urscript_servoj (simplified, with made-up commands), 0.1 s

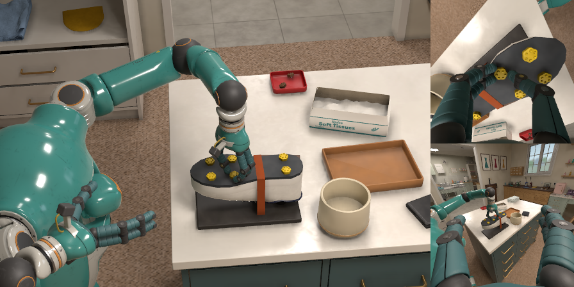R joints 39 62 53 131 -62 79 -78, 283 -250 450, 54 84 -7, 84 -54 1, 126, tips 0 -75 146, 12 74 147, -12 74 147. L joints 93 60 -58 104 -81 102 -145, 442 165 161, 0 0 -100, -85 53 0, 18, tips 0 18 145, 12 -17 146, -12 -18 147. Torso joints 476. Base. Camera 603 -1137 1364, -12 75 -65, 99 12 -4
right: servoj([0.6816, 1.0889, 0.9269, 2.2906, -1.0790, 1.3816, -1.3564])
right: rq_move(0)
right: set_thumb([0.000, -0.075, 0.146])
right: set_index([0.012, 0.074, 0.147])
right: set_middle([-0.012, 0.074, 0.147])
left: servoj([1.6171, 1.0414, -1.0131, 1.8232, -1.4054, 1.7852, -2.5370])
left: rq_move(218)
left: set_thumb([0.000, 0.018, 0.145])
left: set_index([0.012, -0.017, 0.146])
left: set_middle([-0.012, -0.018, 0.147])
set_torso([0.476])
set_base([0.000, 0.000, 0.0000])

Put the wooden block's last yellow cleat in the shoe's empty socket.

right: servoj([0.6825, 1.0899, 0.9275, 2.2906, -1.0785, 1.3812, -1.3556])
left: servoj([1.6342, 1.0505, -1.0368, 1.8276, -1.3939, 1.7675, -2.1091])
left: rq_move(207)
left: set_thumb([0.000, 0.021, 0.145])
left: set_index([0.012, -0.020, 0.146])
left: set_middle([-0.012, -0.020, 0.146])
set_base([0.000, 0.000, -0.0001])
